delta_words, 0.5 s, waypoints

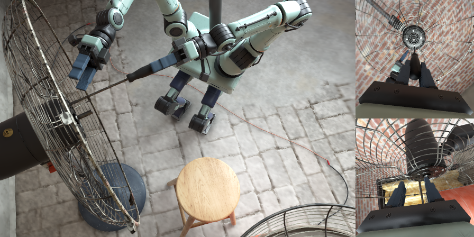R -271 696 432, -30 2 -95, 2 100 2, 50. L -63 703 482, -89 3 -46, 21 -87 -45, 26. Camera 1775, 0 91 42, 100 -1 0

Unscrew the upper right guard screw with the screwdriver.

R right 0 L left 1 down 6 tipaway 0 close 26
